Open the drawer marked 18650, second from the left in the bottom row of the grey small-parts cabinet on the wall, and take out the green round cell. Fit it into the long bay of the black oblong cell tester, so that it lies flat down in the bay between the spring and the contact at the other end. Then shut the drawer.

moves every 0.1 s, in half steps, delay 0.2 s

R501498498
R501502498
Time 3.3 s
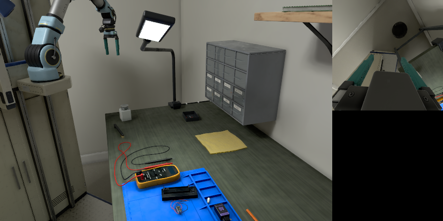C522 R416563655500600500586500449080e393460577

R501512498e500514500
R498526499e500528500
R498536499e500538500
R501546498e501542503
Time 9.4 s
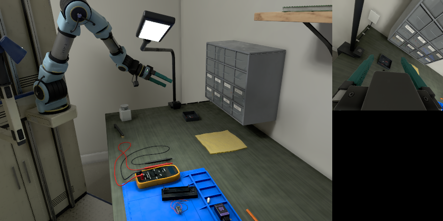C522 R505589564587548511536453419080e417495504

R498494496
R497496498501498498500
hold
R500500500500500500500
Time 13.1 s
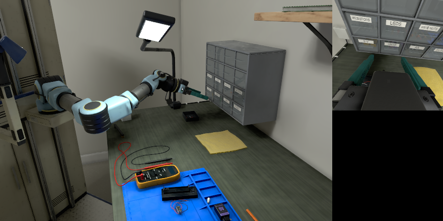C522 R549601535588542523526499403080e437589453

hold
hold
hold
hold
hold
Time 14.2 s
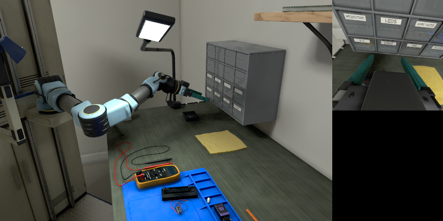C522 R549601534588542523525500403080e437591452

R550506512
R556508517500502500500
R551506513
R541506511
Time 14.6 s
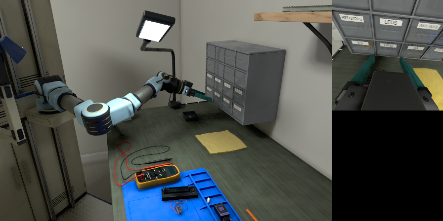C522 R556602536588542523525500403070e442590457

R529502507
R514500505
hold
hold
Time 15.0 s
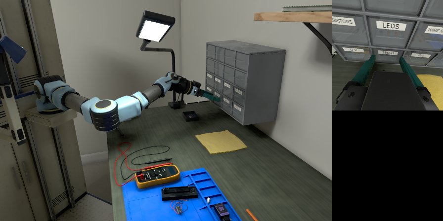C522 R565603538588542522524500403070e446589462

R498498499500500500460
R500498500500500500460
R500498500500500500460
R497498501500500500460
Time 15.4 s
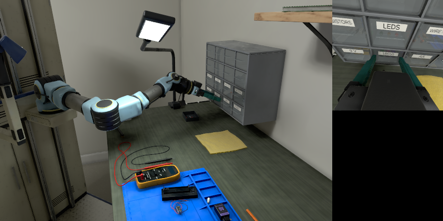C522 R565603538588542522524500403058e446589462

R499498502500500500490
R499498502500500500490
R499498502500500500490
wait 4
R487498498e493510493
R473498494
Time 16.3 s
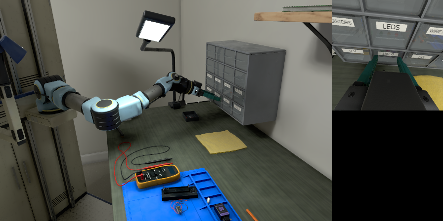C522 R565603538588542522524500403055e446589462

R454498490
R437498486
R429498483
R429498483
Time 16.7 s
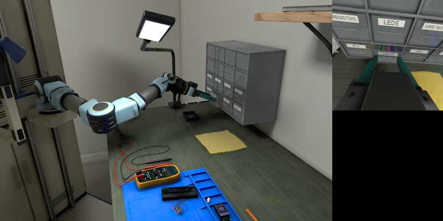C522 R556603536588542522524500403055e440591456

R429498483
R431498484e457512464
R443498488e466514475
R461498493e475510480
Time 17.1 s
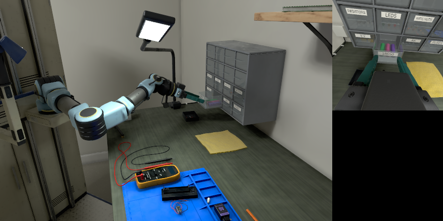C522 R541603532588542521524500403055e432593448

R478498497e485500487
R490498500500498500515
R496498502
hold
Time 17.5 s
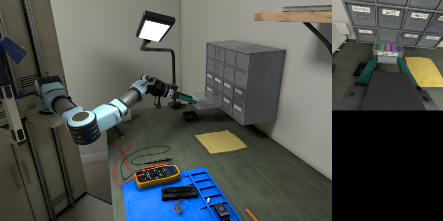C522 R535603530588542521523500403055e428594446

hold
hold
hold
hold
hold
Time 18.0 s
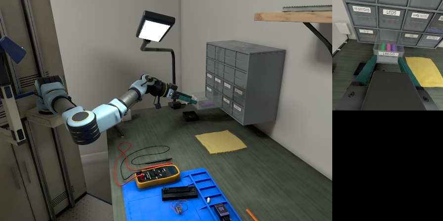C522 R535603531588542522524500403070e428594446

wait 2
R496484499
R496470499500500500460
R498452499500500500460
R506444502500500500460
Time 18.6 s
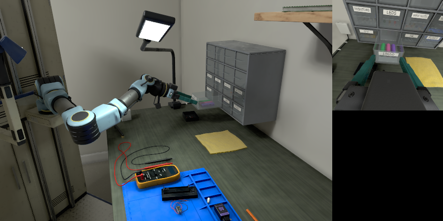C522 R535601531588542522524500403070e428592445

R534454511500500507460
R563472521500500514461e554448542
R579488527501500520500
R574498526500500524500e559458559
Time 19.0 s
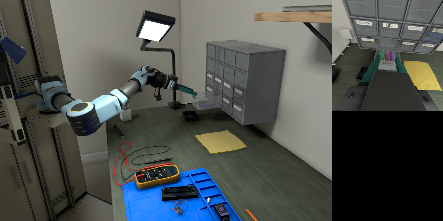C522 R540592532586546522524501403034e435581450

R551502518500498529500e549460555
R524504511502496533500
R508504506502496536500
R504504505502496536500
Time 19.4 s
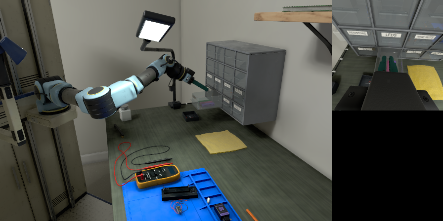C522 R554592537573564524525507403008e445573461

R502504504502496536500
R499504504502496536500
R499502504502496533500
R498500503501496527500
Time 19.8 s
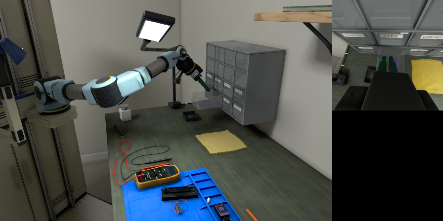C522 R554593538556579527525515404008e451566470

R499500502501498520500
R499500502501500513500e516498526
R499500502500500507500
R498498499
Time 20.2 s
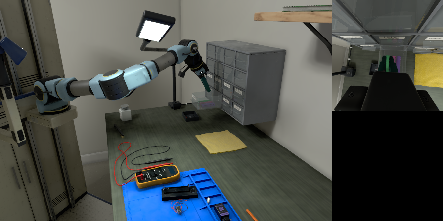C522 R554594539539588529524521405008e455564478

R498498499
hold
R497502501
R494518505
